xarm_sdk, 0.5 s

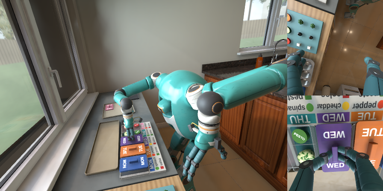R 410 26 59, 1 2 -100, 22 97 2, 9, tips 0 -14 144, 12 12 146, -12 12 146. L 251 483 191, -1 2 -100, -100 -5 1, 126, tips 0 83 141, 12 -82 142, -12 -82 142. Base. Camera 551 765 604, -30 -89 -34, -93 35 -9
right.set_servo_cartesian([410.3, 26.1, 58.8, 178.7, 0.1, 167.0])
right.set_gripper_position(58)
right.move_thumb(0.0, -13.5, 143.9)
right.move_index(11.5, 12.3, 145.6)
right.move_middle(-11.5, 12.0, 145.6)
left.set_servo_cartesian([250.6, 482.5, 191.5, 179.7, 1.1, -87.3])
left.set_gripper_position(850)
left.move_thumb(0.0, 82.9, 140.8)
left.move_index(11.5, -82.4, 141.6)
left.move_middle(-11.5, -82.3, 141.8)
base.move(0.0, 0.0, 0.0)

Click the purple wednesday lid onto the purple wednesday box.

right.set_servo_cartesian([410.3, 26.3, 62.6, 178.7, -0.2, 167.0])
right.set_gripper_position(0)
right.move_thumb(0.0, 0.9, 138.3)
right.move_index(11.5, 1.6, 141.8)
right.move_middle(-11.5, 0.8, 141.3)
left.set_servo_cartesian([251.9, 482.7, 191.8, 179.7, 1.1, -87.3])
left.move_thumb(0.0, 83.4, 141.3)
left.move_index(11.5, -83.0, 141.4)
left.move_middle(-11.5, -83.0, 141.5)
base.move(0.1, 0.0, 0.0)
